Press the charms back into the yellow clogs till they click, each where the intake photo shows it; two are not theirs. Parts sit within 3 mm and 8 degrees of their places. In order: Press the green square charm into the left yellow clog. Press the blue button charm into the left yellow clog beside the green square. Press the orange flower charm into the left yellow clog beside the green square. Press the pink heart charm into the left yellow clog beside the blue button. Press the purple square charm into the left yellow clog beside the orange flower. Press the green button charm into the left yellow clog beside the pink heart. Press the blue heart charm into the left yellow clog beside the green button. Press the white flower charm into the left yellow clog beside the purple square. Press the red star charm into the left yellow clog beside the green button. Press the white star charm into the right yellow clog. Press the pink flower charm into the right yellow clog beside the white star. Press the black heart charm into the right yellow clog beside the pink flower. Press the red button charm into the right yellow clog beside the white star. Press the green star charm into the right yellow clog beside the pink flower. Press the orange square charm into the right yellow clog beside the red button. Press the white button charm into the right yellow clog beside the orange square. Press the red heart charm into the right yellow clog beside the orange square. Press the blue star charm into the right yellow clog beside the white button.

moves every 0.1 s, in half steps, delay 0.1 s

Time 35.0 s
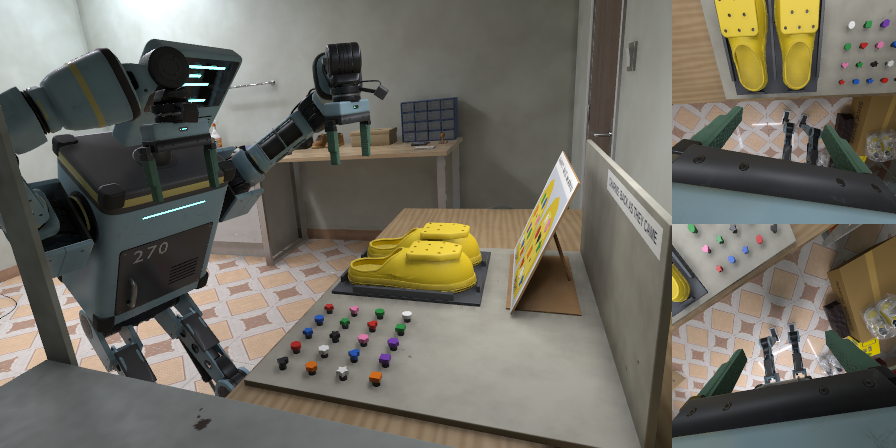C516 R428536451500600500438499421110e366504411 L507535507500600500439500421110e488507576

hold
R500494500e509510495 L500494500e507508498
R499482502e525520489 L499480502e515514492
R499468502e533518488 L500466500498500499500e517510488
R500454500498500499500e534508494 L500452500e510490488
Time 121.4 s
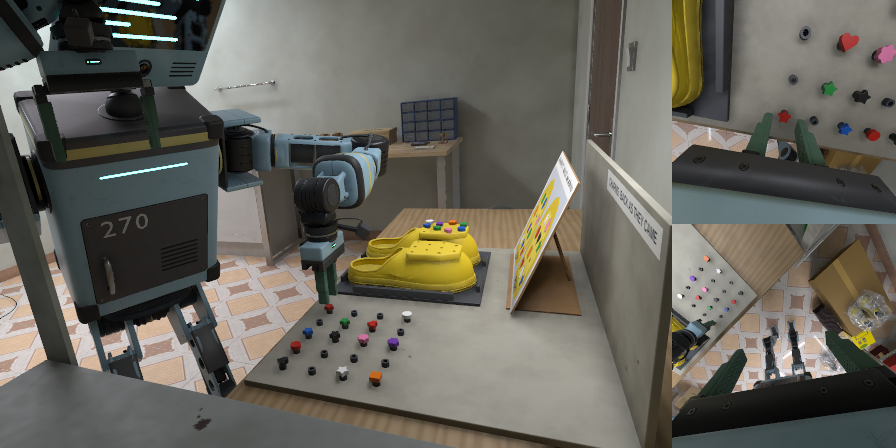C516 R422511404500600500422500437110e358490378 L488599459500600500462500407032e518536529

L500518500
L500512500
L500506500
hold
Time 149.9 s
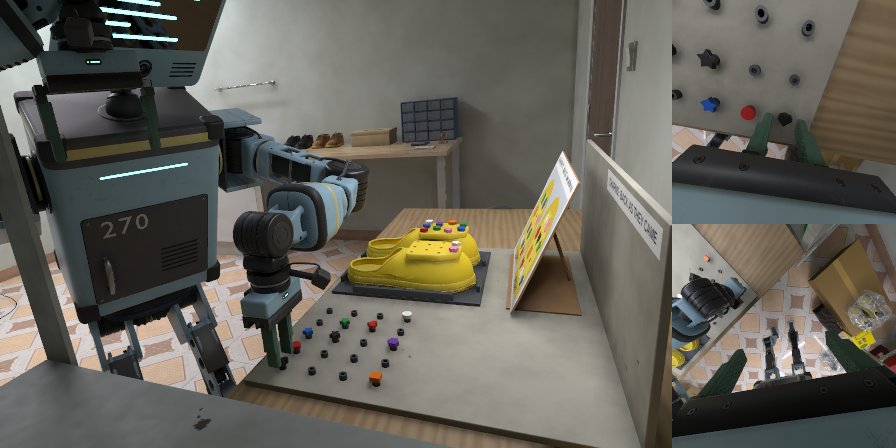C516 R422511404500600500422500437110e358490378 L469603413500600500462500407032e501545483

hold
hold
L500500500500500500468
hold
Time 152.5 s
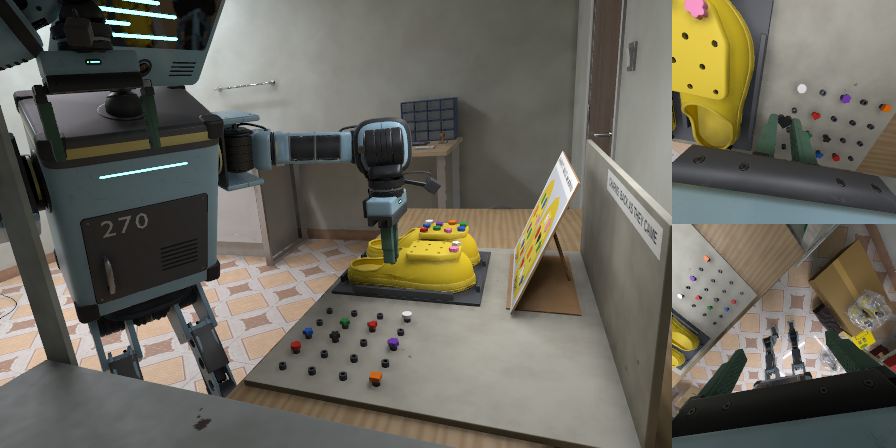C516 R422511404500600500422500437110e358490378 L525578458500600500462500407018e518530535

L581484562
L578486562
L570490556
L561496548
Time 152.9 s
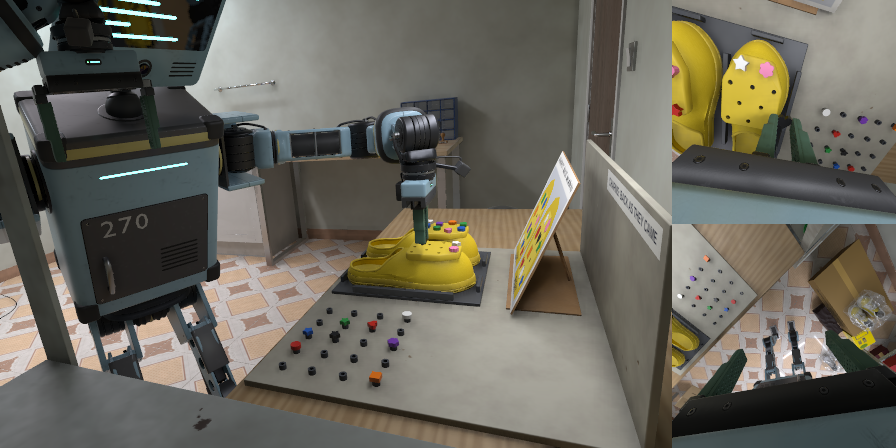C516 R422511404500600500422500437110e358490378 L542574471500600500462499407018e518527544

L543502533
L526506519
L512504507
hold
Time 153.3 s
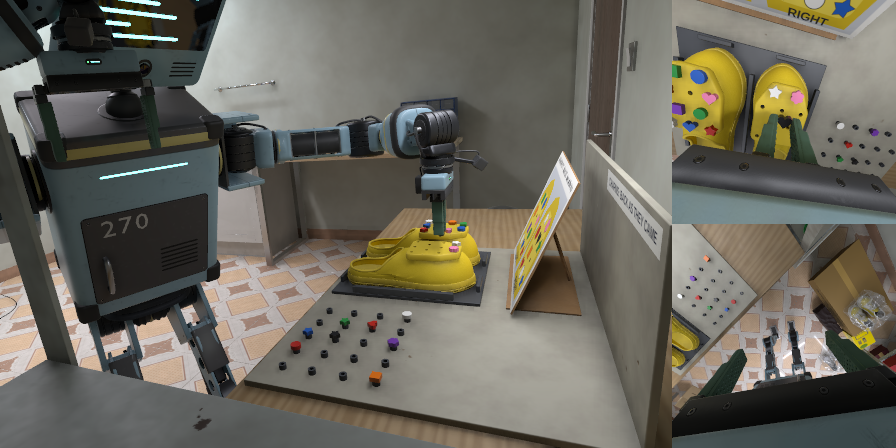C516 R422511404500600500422500437110e358490378 L550575477500600500462500407018e517528546

hold
hold
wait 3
L500512500
L500524500
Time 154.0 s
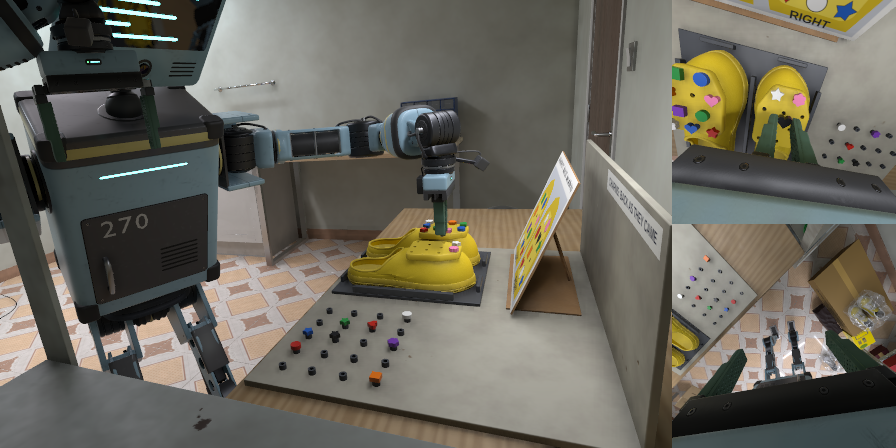C516 R422511404500600500422500437110e358490378 L551575477500600500462500407018e517527546

L499528502
L499524502
L500518500
L500512500
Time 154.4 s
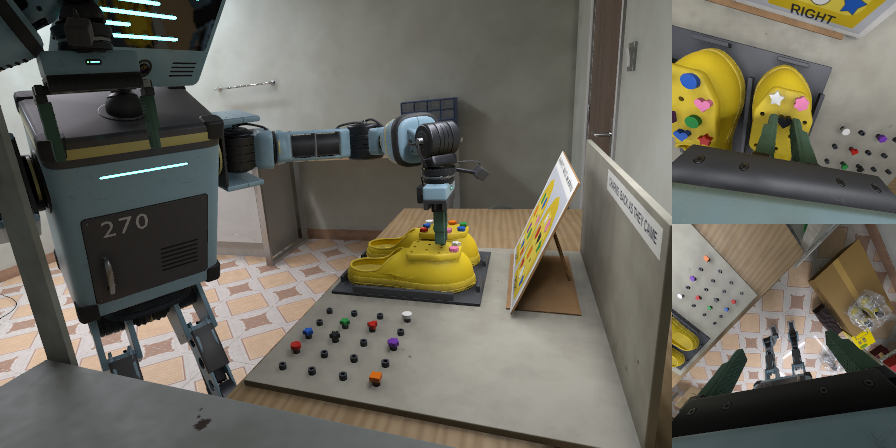C516 R422511404500600500422500437110e358490378 L550581478500600500462500407018e517529547

L500510500
L500508500
L500510500
hold
hold
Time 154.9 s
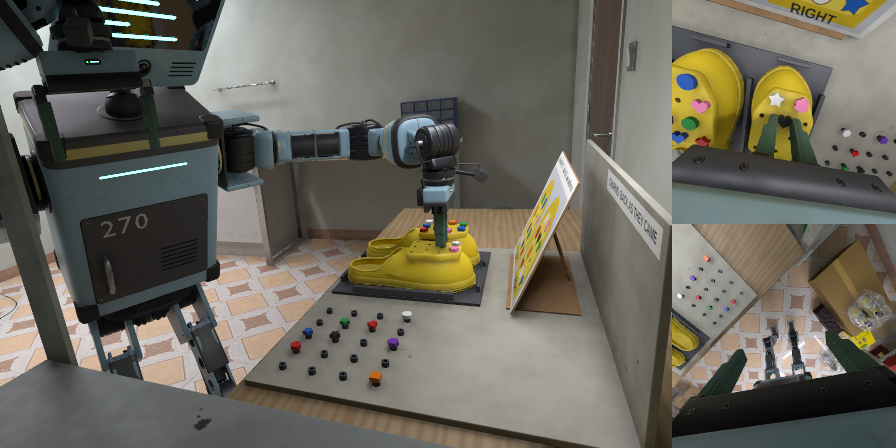C516 R422511404500600500422500437110e358490378 L551581477500600499462500407018e517529547

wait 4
L497508500
L499508502
L500508503
L503502500
L501504498
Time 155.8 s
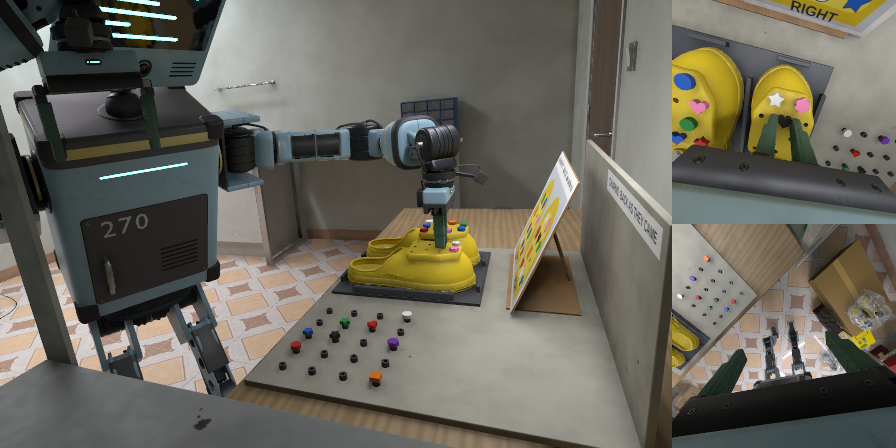C516 R422511404500600500422500437110e358490378 L550582478500600500462500407018e517530547

L501508498
L500510500
L500512500500500503500
L500514500
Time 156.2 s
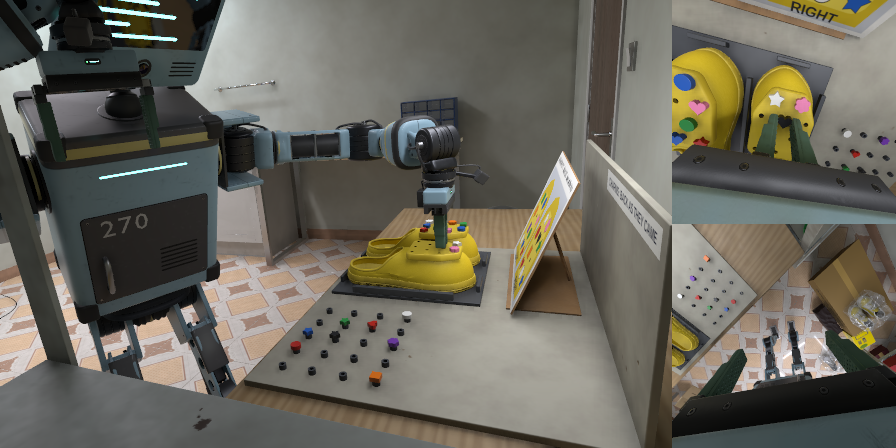C516 R422511404500600500422500437110e358490378 L550582477500600499462499407018e517530547

L500516500
L499518502
L499520502
L499520502
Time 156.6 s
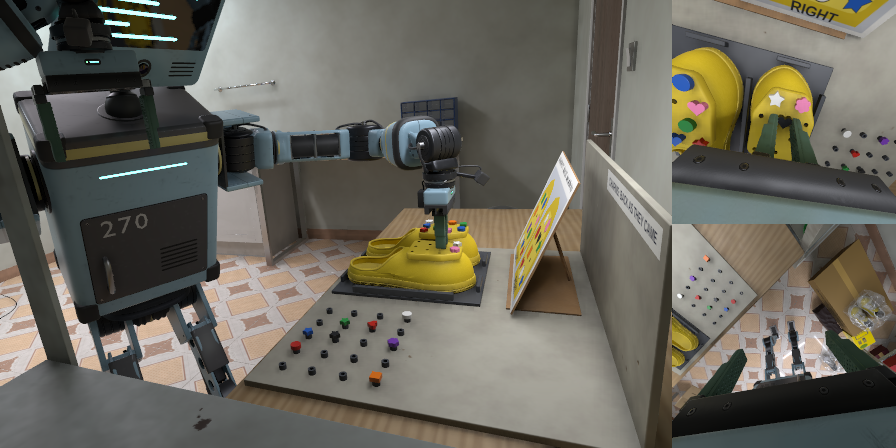C516 R422511404500600500422500437110e358490378 L551582477499600499463499407018e517530547

L499524502
L499526502
L503502500500500500500
hold
hold
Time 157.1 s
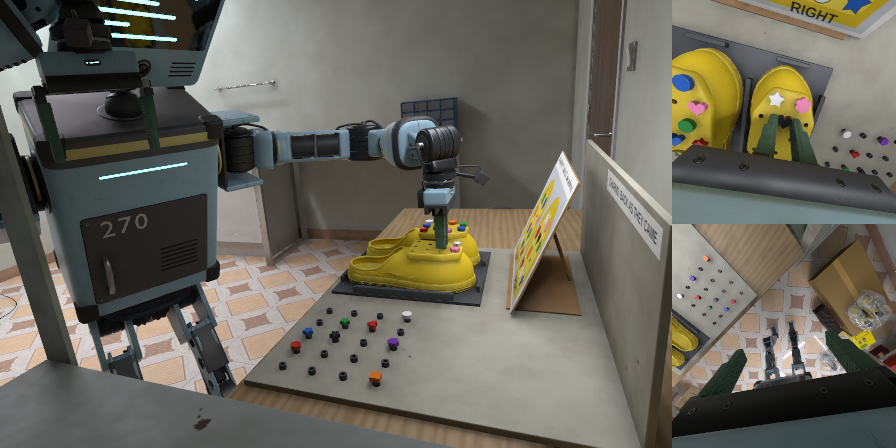C516 R422512404500600500422500437110e358490378 L551582477500600499463499407018e517530547

L500502500
hold
L500502500502500501510
L500502500502500501504
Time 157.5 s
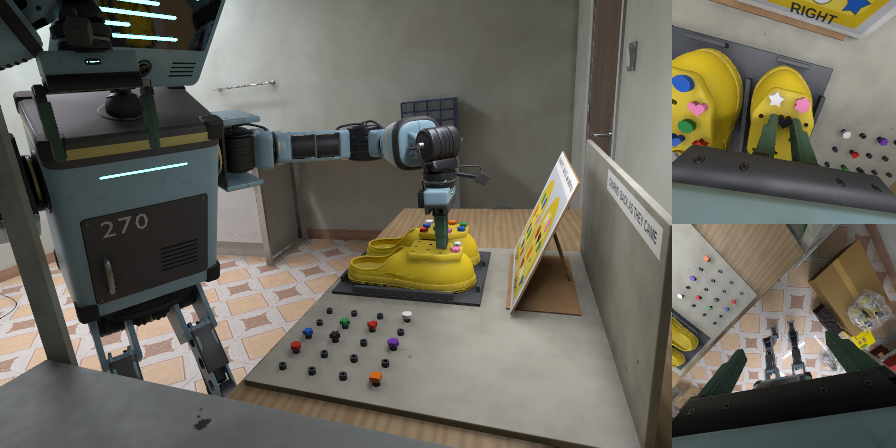C516 R422511404500600500422500437110e358490378 L551582477500600499463499407021e517530547

L500496500
L500484500
L492476494
L471474481
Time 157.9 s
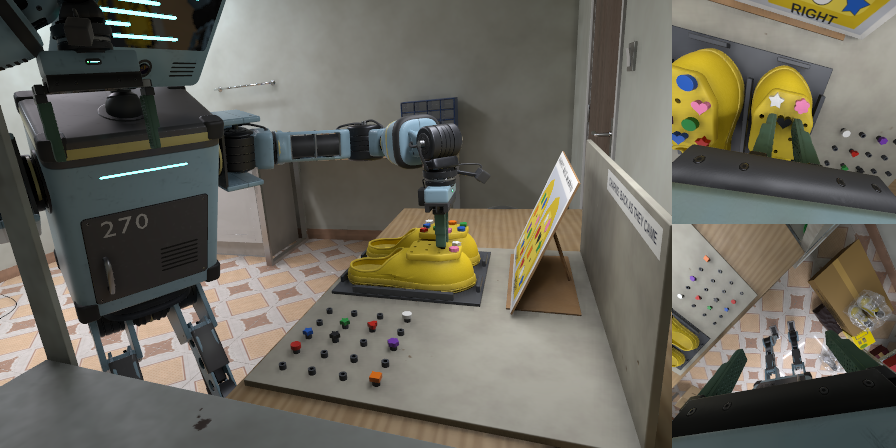C516 R422511404500600500422500437110e358490378 L551580477500600500463499407022e517530546

L448480465500500500510
L429490451
L415502442
L412510440
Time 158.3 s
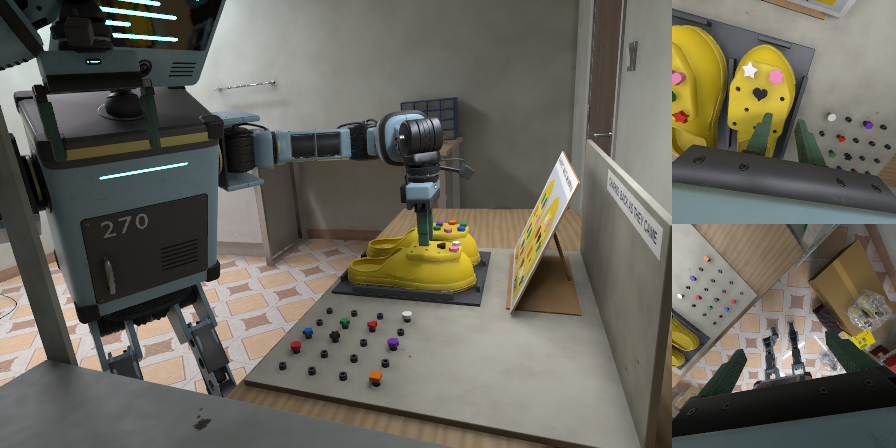C516 R422511404500600500422500437110e358490378 L536577467500600499463500407032e518530542

L414514441499500502500
L415518442e503506456
L414520441
L414520441
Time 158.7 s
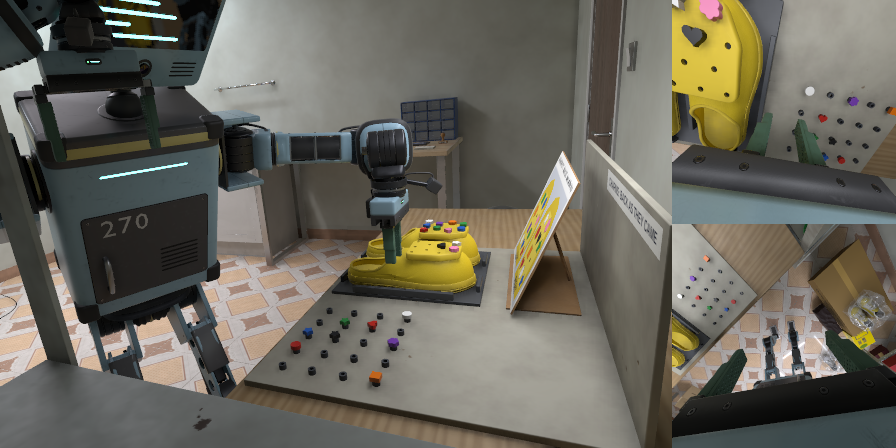C516 R422511404500600500422500437110e358490378 L520580456500600499463499407032e518531535

L412522443
L415522442
L415524442
L417526444
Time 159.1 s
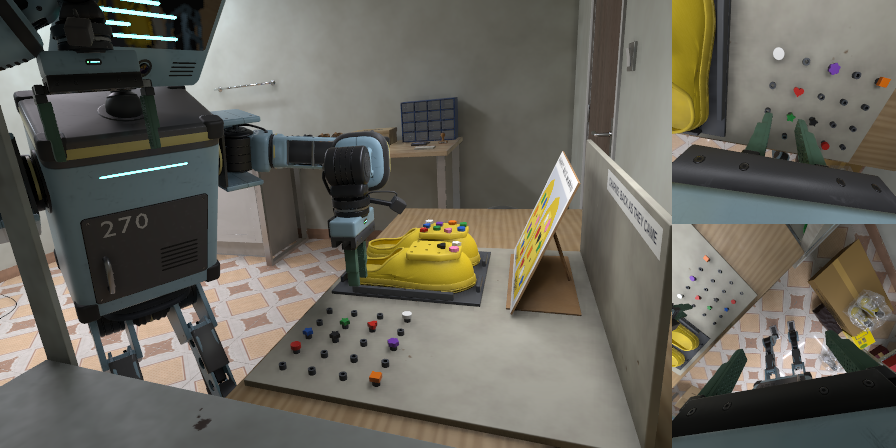C516 R422511404500600500422500437110e358490378 L499585442500600499463499407032e517536517

L415528442
L417530444e477516424
L421532448e474514429
L432532454499500502500
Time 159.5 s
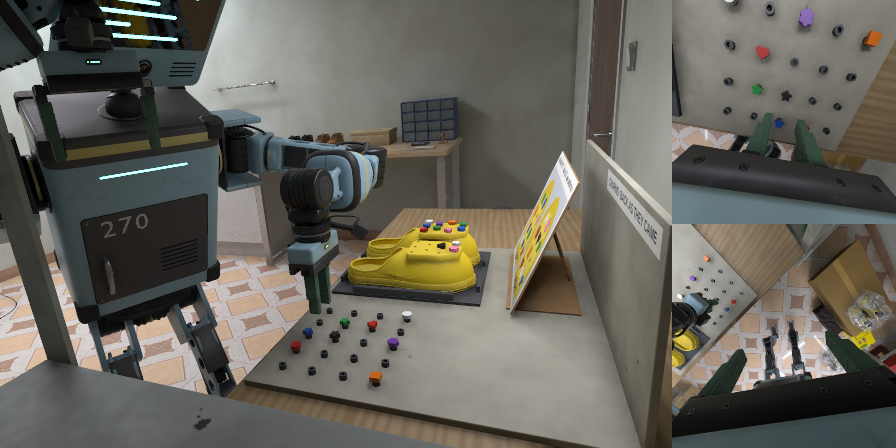C516 R422511404500600500422500437110e358490378 L482592430500600500463500407032e512539501

L447528464
L467526478
L483518489
hold
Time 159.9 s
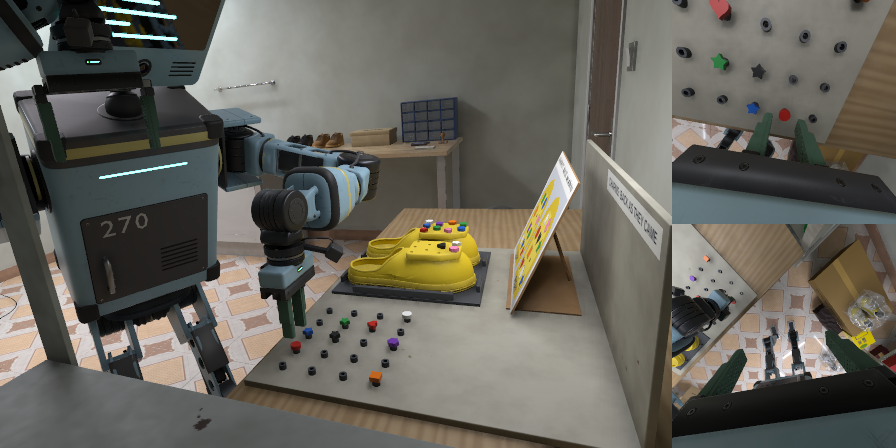C516 R422511404500600500422500437110e358490378 L474597424500600499463499407032e509542494

L498502499
hold
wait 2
L502512501
L502524501
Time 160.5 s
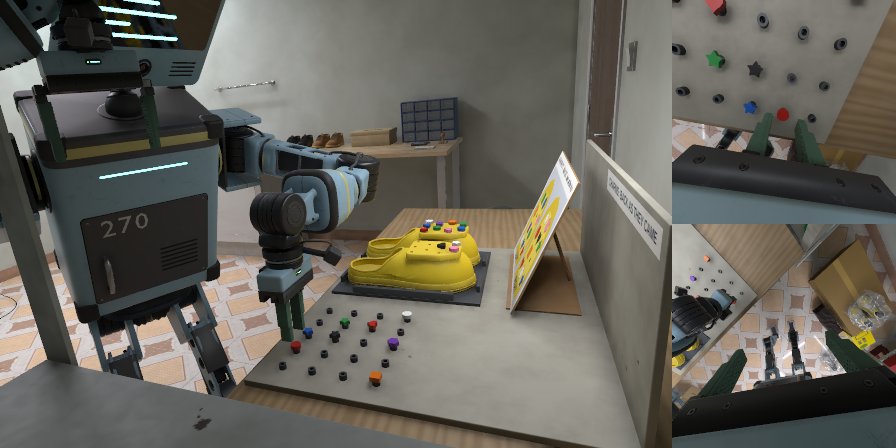C516 R422511404500600500422500437110e358490378 L473598424500600499463499407032e508543493

L502528501
L500522500
L498514499
L498508499
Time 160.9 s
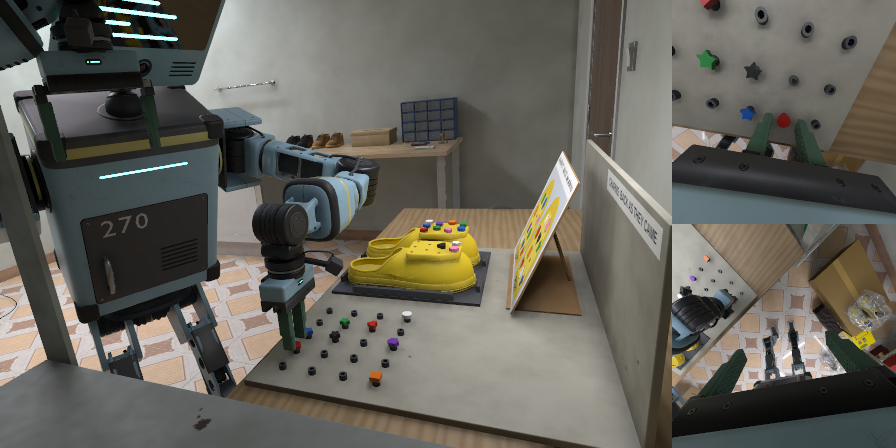C516 R422511404500600500422500437110e358490378 L474603424500600499463499407032e508546494

hold
hold
L502500501500500500468
hold
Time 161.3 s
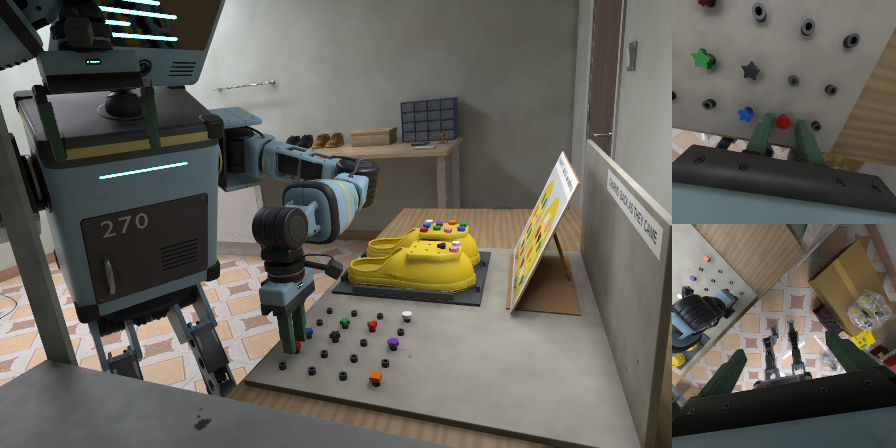C516 R422511404500600500422500437110e358490378 L473604424500600499463499407032e507546494

hold
hold
hold
hold
L500488500
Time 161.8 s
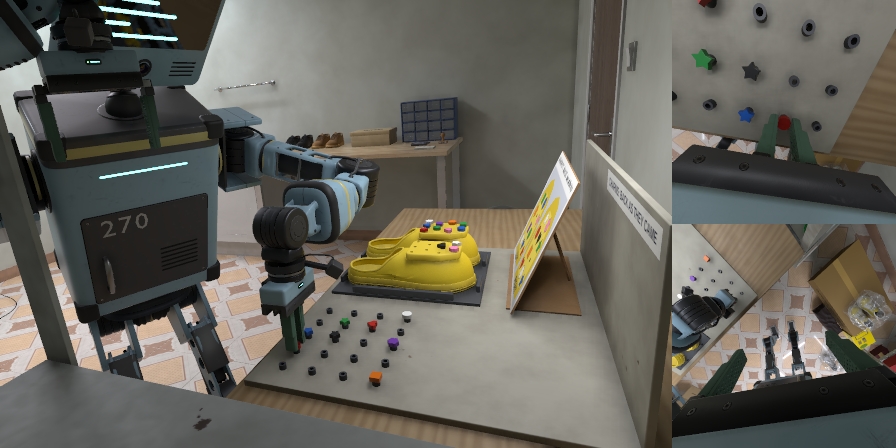C516 R422511404500600500422500437110e358490378 L474604424500600499463499407017e508546494

L505474504
L523460516
L546452533
L566450549
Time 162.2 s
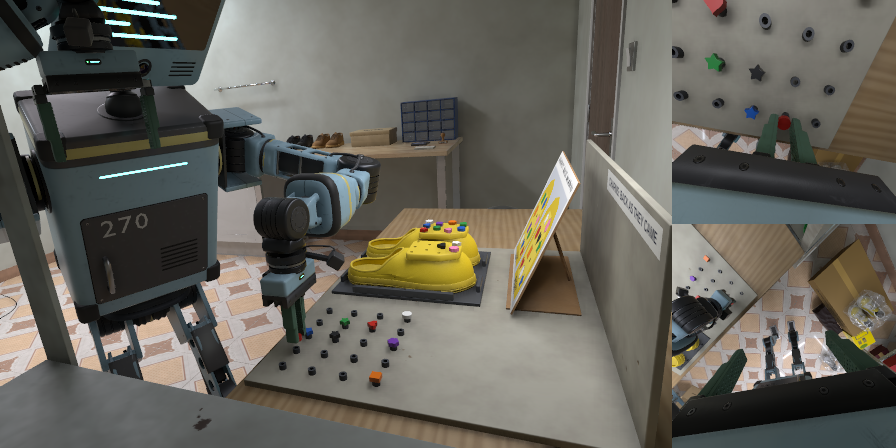C516 R422511403500600500422500437110e358490378 L477597427500600499463499407017e511542499

L576456558
L584460562
L585466563
L585468563501502498500
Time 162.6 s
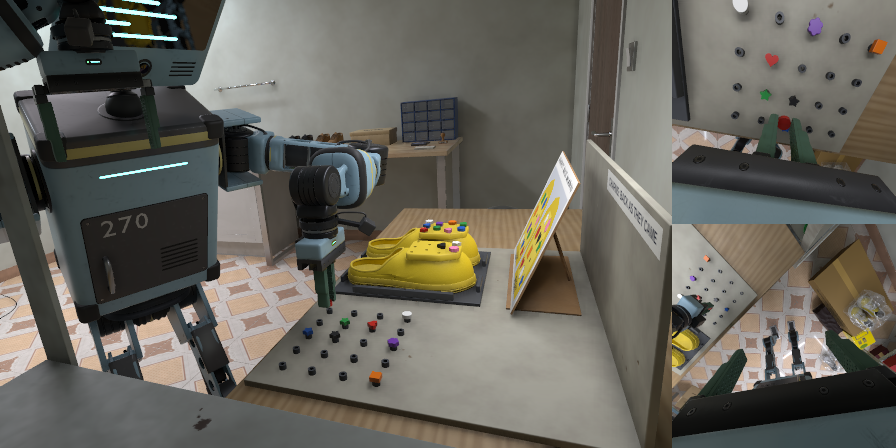C516 R422511404500600500422500437110e358490378 L493588439499600499463498407017e517536516

L585470563
L587470564
L588472566
L588476566e501478568
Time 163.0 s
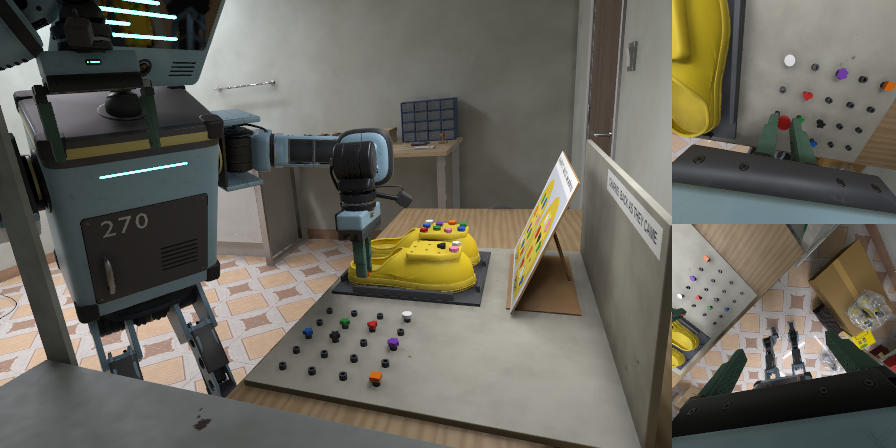C516 R422511404500600500422500437110e358490378 L512581453500600499462499408017e518532532

L588478566e497480563
L587478564e495484553
L587478564e493488549
L588482566501500498500e493490543
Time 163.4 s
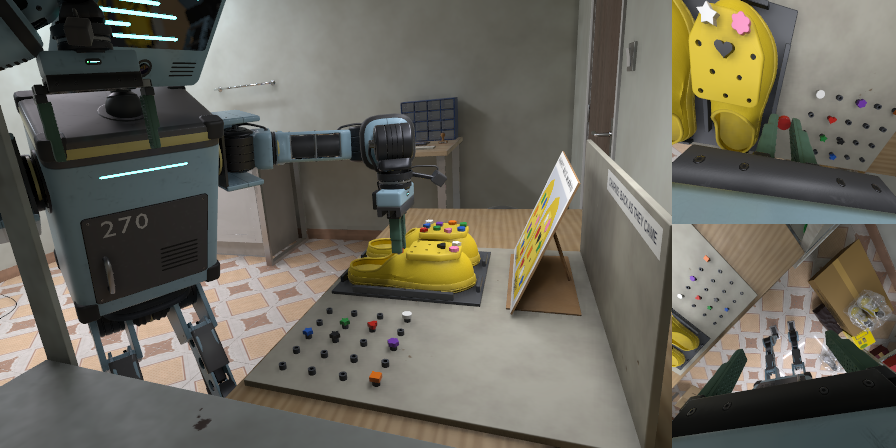C516 R422511404500600500422500437110e358490378 L531576467499600499462499408017e517529545

L588486566e493490536
L581492559
L567498551
L547504534
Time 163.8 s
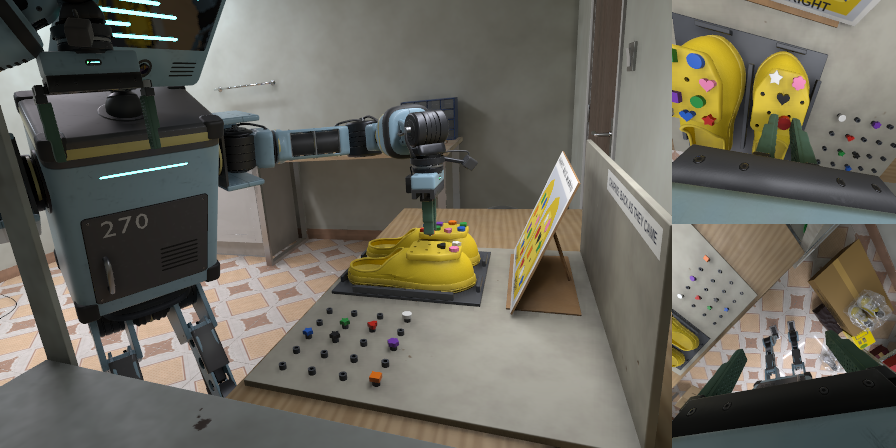C516 R422511404500600500422500437110e358490378 L548574481499600499462499408017e516527551

L527510520
L514508509
hold
hold
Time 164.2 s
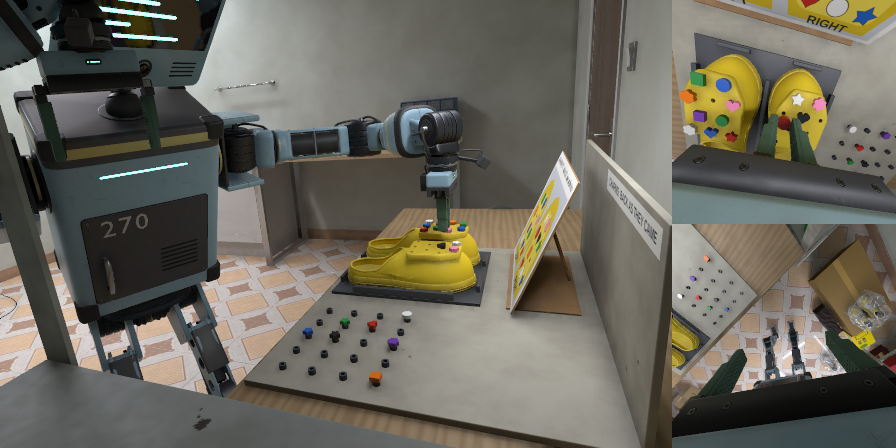C516 R422511404500600500422500437110e358490378 L554575485499600499462499408017e516528552

hold
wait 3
L499512502
L497524500
L500526500
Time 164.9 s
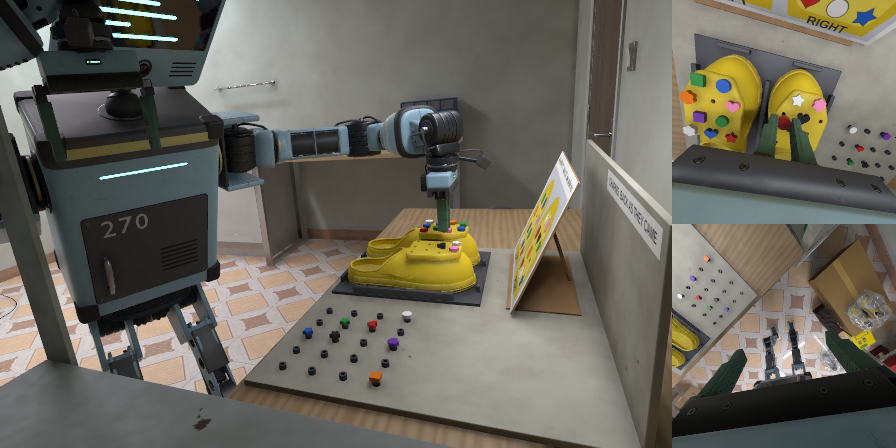C516 R422511404500600500422500437110e358490378 L554576485500600499462499408017e516528552

L500520500
L500516500
L500512500
L500510500
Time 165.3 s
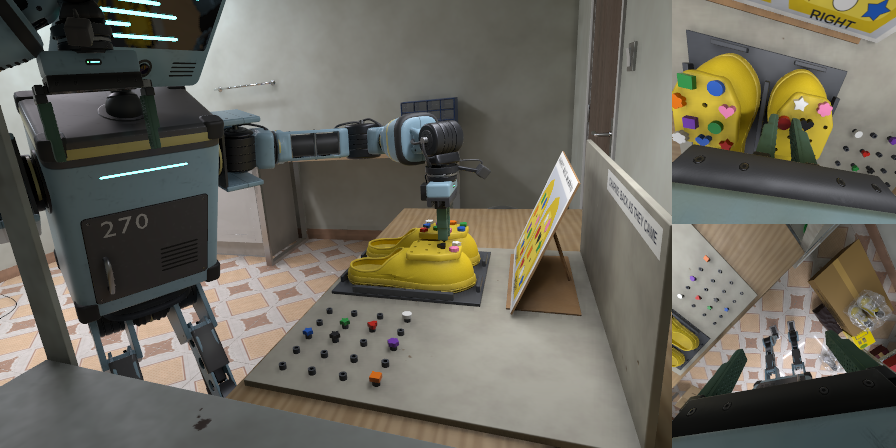C516 R422511404500600500422500437110e358490378 L554581485500600499462499408017e516529552

L500508500
hold
L500504500
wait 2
L500512500
L500522500
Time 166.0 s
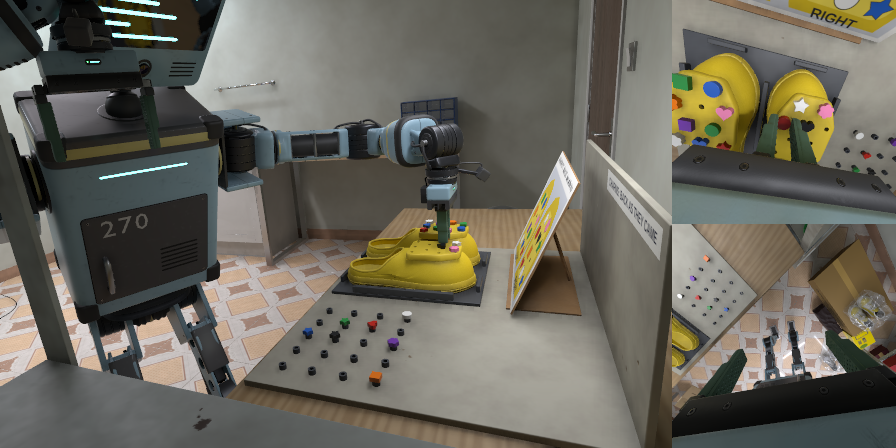C516 R422511404500600500422500437110e358490378 L553582485500600499462499408017e516529552

L500530500
L500534500
L499534502
hold
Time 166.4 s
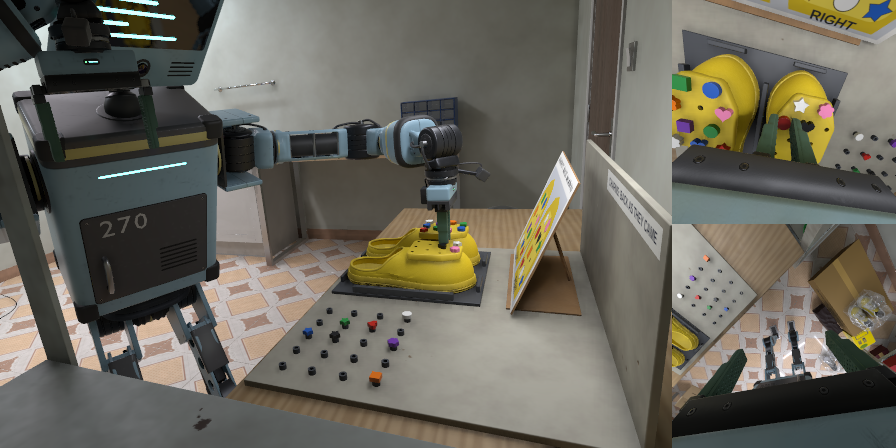C516 R422511404500600500422500437110e358490378 L554582485501600498462499407018e516530552

hold
hold
L497518500
L497504500
L499500502
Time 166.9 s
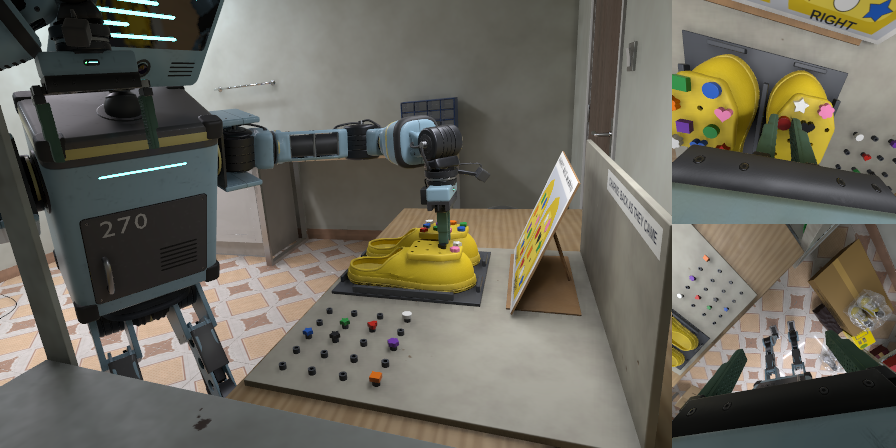C516 R422511404500600500422500437110e358490378 L554582485501600499462499407017e516530552

L499498502502500501510
L499498502502500501504
L498496499
L501488498
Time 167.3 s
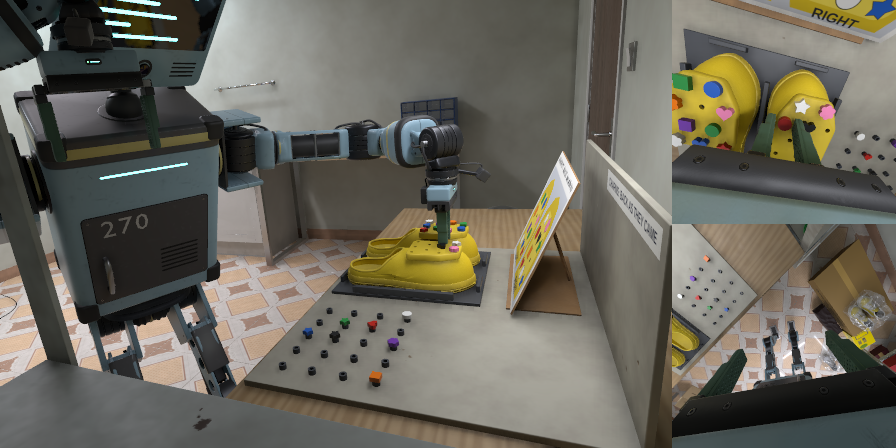C516 R422511404500600500422500437110e358490378 L553582485500600500462500407021e516530552

L497478497
L474474481
L450476463500500500510
L428484446
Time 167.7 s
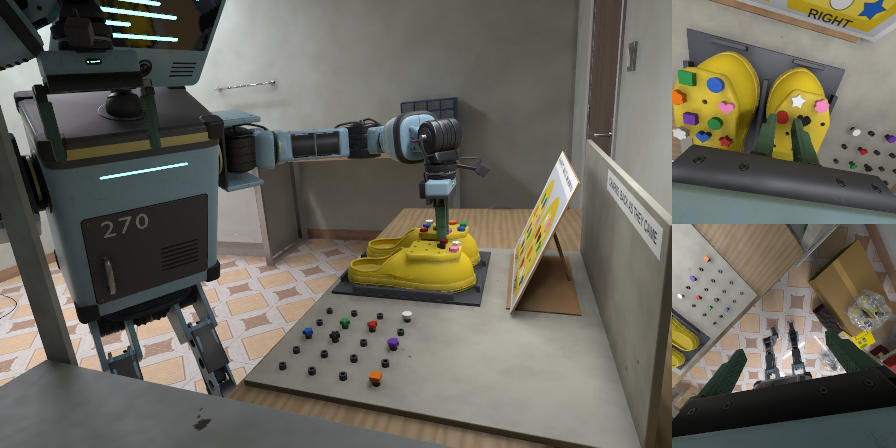C516 R422511404500600500422500437110e358490378 L551578483499600500462500407021e516529551

L416496438e506498474
L410508436e507500467
L410512436
L410516436
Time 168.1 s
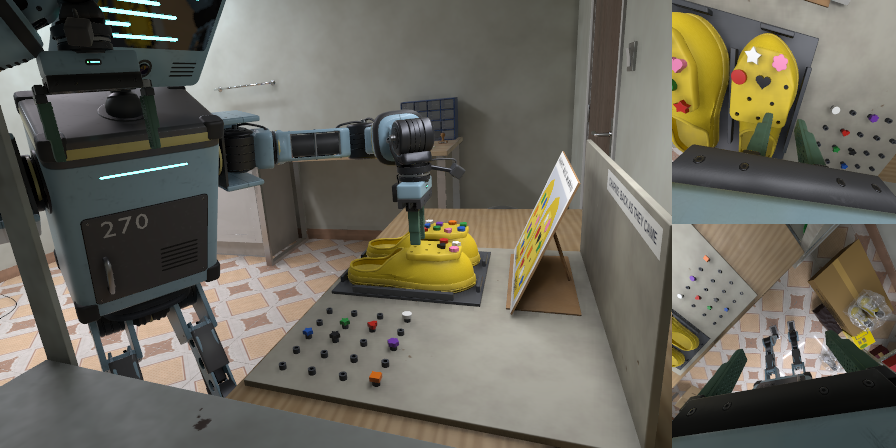C516 R422511404500600500422500437110e358490378 L532577469500600500462500407031e518529543

L412520437
L415526437
L415532437
L418540439e498516436
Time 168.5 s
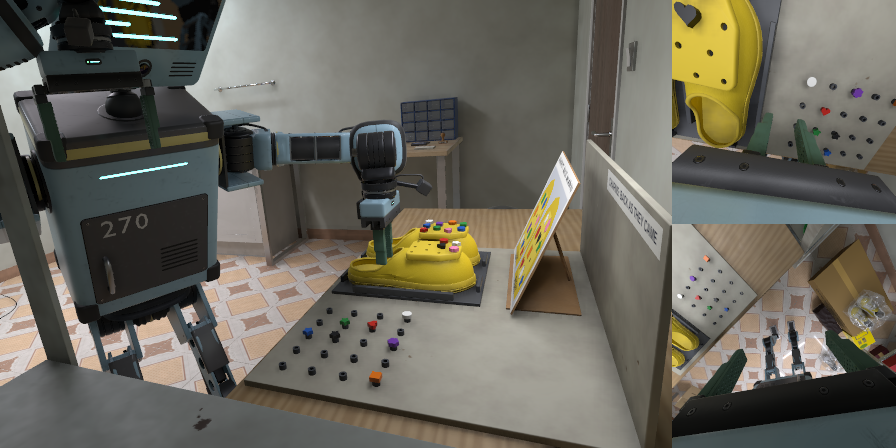C516 R422511404500600500422500437110e358490378 L513582455500600500462500407031e518533530

L421546445499500502500
L435554453
L451558465
L473548480
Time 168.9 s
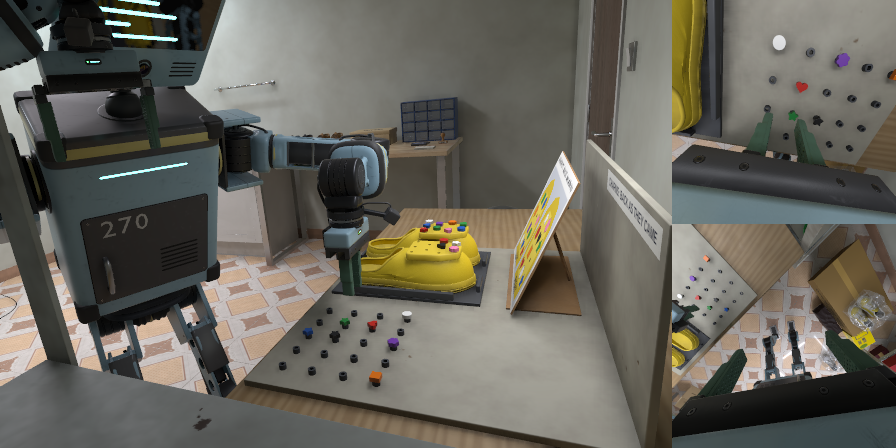C516 R422511404500600500422500437110e358490378 L499591445500600500462500407031e517537520

L489532491
L498516499
hold
hold
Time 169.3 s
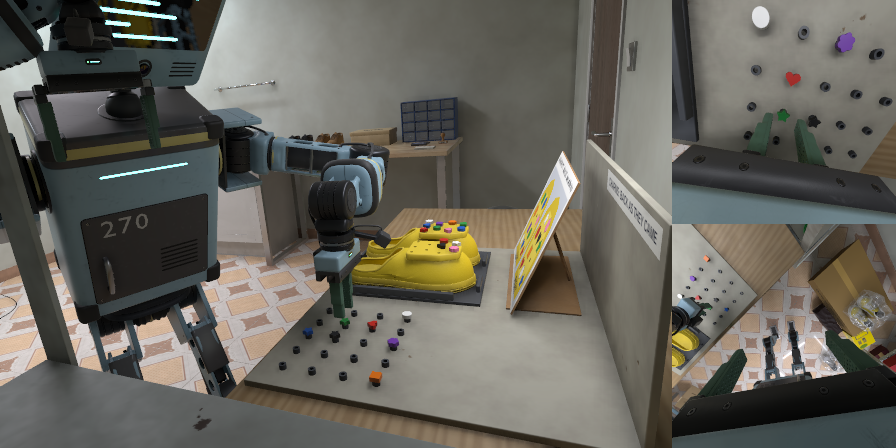C516 R422511404500600500422500437110e358490378 L496598442500600500462500407031e516541516

hold
hold
L500510500
L500522503
L500524503
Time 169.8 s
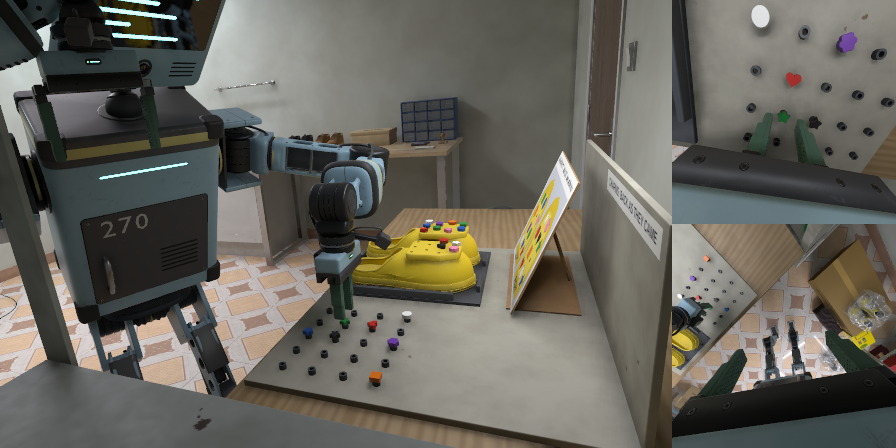C516 R422511404500600500422500437110e358490378 L496600442500600500462500407031e516541517

L500518500
L500512500
L500508500
hold
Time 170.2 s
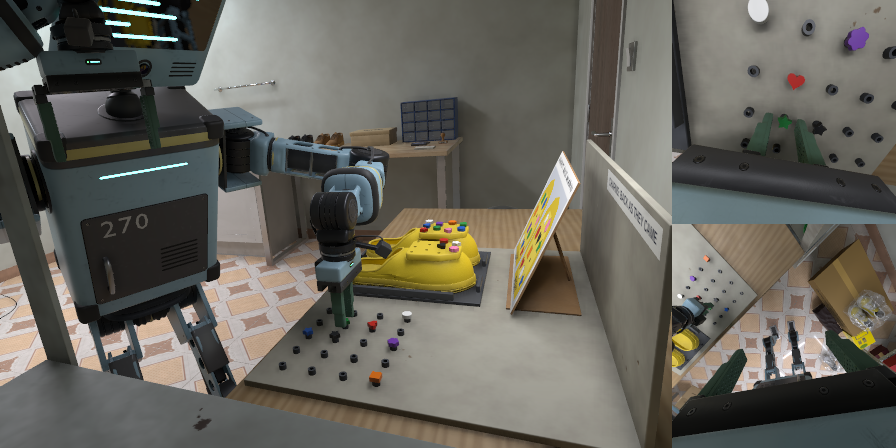C516 R422511404500600500422500437110e358490378 L496603443500600500462500408031e516543517

hold
L500500500500500500468
hold
hold
hold
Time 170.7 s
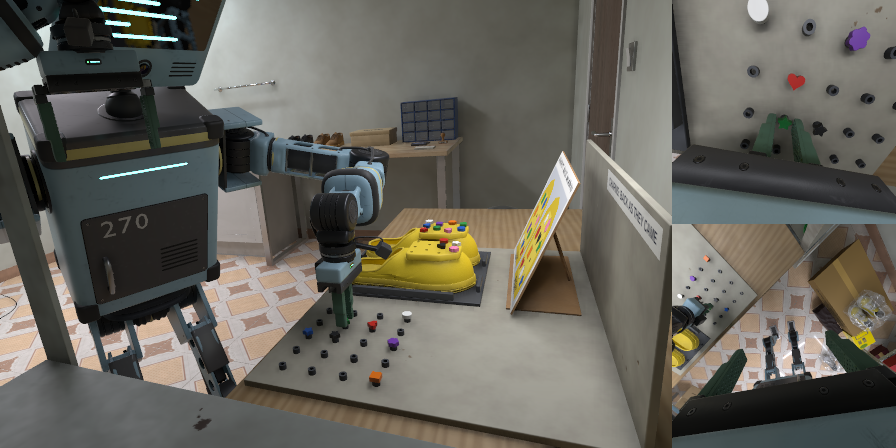C516 R422511404500600500422500437110e358490378 L496604443500600500462500408020e516543517

hold
hold
L500488500
L506474502
L522458511
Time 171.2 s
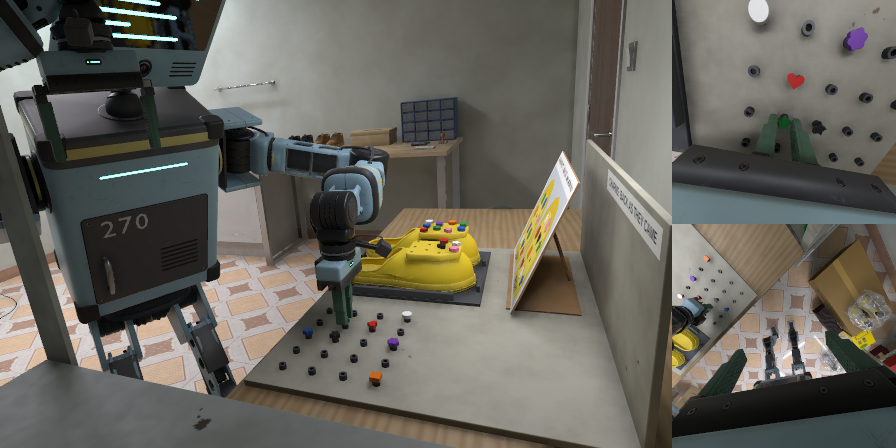C516 R422511404500600500422500437110e358490378 L496602443500600500462500408019e516543517

L539448522
L560440531
L575440539
L584444543
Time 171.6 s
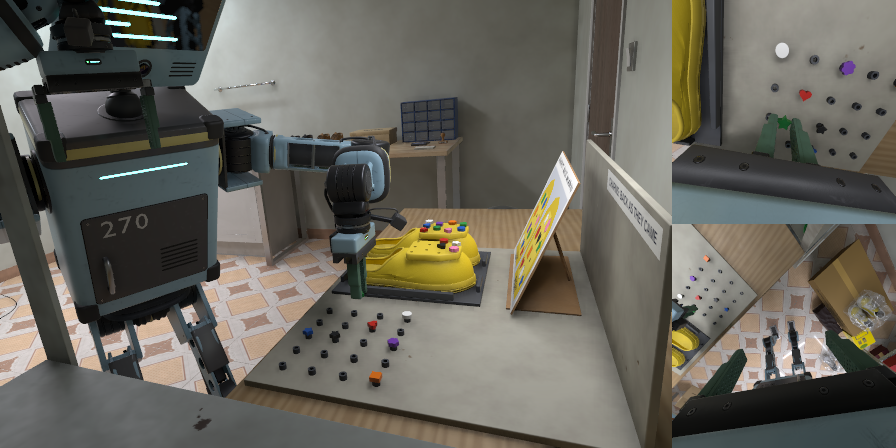C516 R422511404500600500422500437110e358490378 L508589449499600499462499407019e518536526

L585448545501500498500
L587452546
L587456546
L589460546
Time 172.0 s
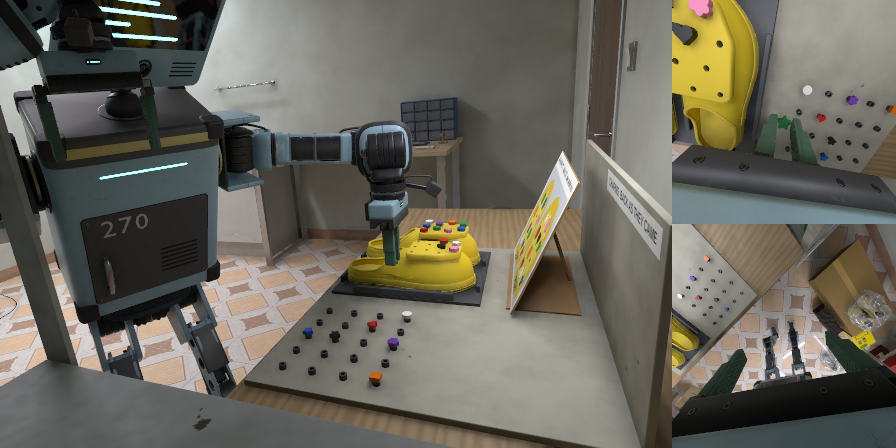C516 R422511404500600500422500437110e358490378 L524580458500600500462500408019e518532533

L591466547e499478530
L584476543
L570488538
L546504526
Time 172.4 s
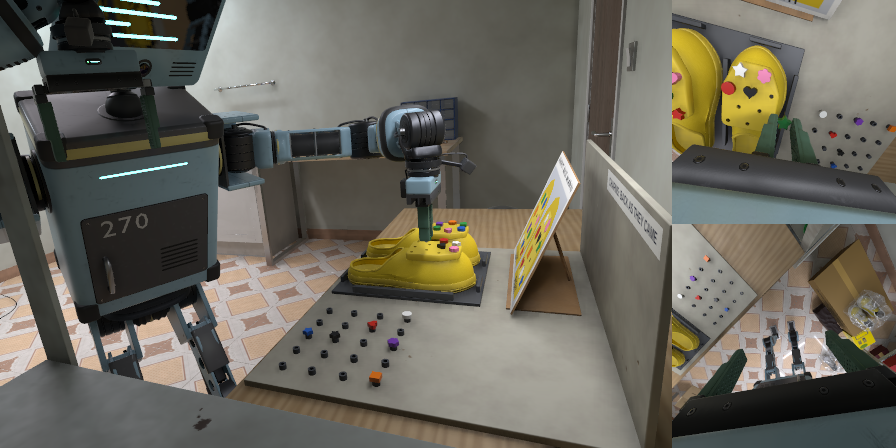C516 R422511404500600500422500437110e358490378 L544573468499600500462499407019e518528540

L525512513
L510510503
L503504500
hold
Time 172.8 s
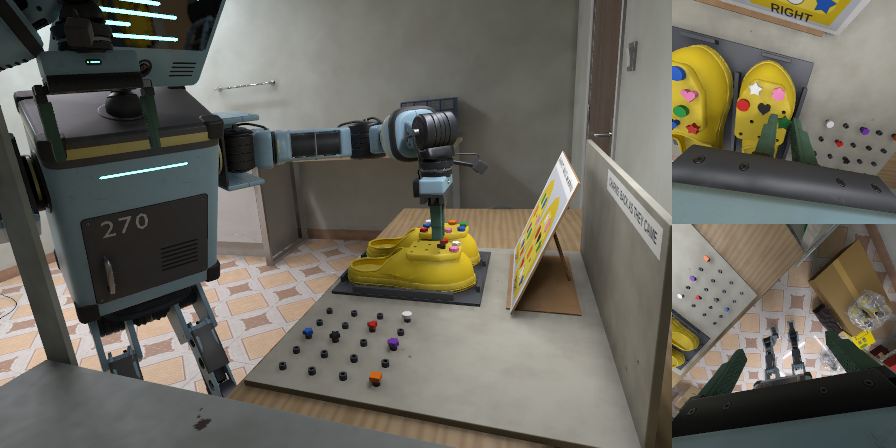C516 R422511404500600500422500437110e358490378 L547575470500600500462500407019e518528541

hold
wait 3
L499512502
L499522502
L502526501
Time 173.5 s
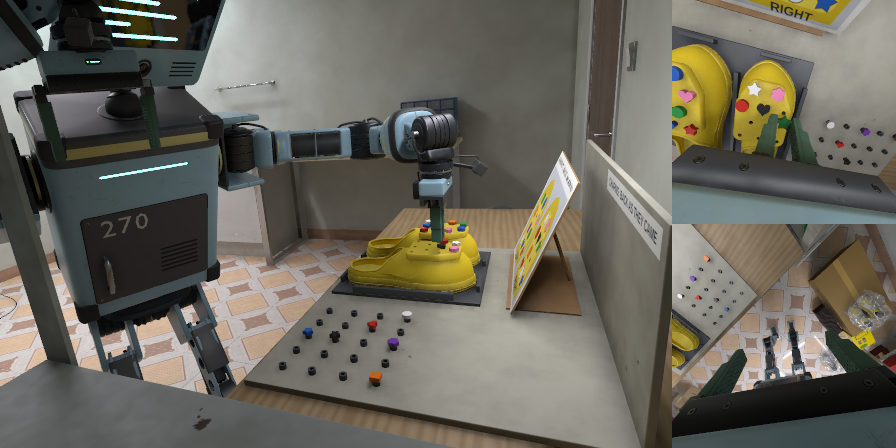C516 R422511404500600500422500437110e358490378 L547577470500600500462500407019e518529541

L502522501
L500518500
L500512500
L500510500
